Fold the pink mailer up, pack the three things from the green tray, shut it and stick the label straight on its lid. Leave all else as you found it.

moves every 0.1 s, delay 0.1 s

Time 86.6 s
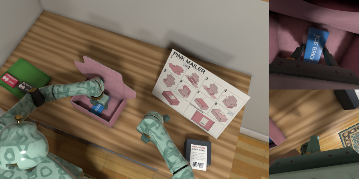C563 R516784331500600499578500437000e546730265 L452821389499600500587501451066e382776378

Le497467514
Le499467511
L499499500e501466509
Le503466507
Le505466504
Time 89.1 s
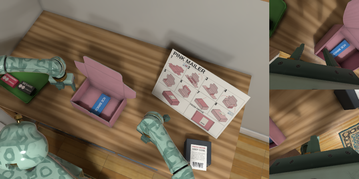C563 R516784331499600499578500437000e546730265 L409793400501600500600499498066e342725387

L437496517500479501500
L436498518500479501500
L438500518499480501500
L438503518499480501500
L436505518500479501500
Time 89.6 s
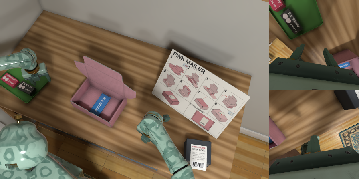C563 R516784331499600499578500437000e546730265 L375792410501600500593499536066e315728376

L437505517500480501500
L438505518500480501500
L438505518500479501500
L438505518500479501500
L439505517500480501500
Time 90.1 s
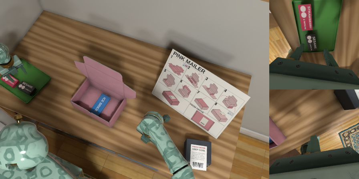C563 R516784331500600499578500437000e546730265 L342795418501600499573500568066e298735362

L444505515500482501500
L460503511501487501500
L476502507501492501500
L488501503
hold
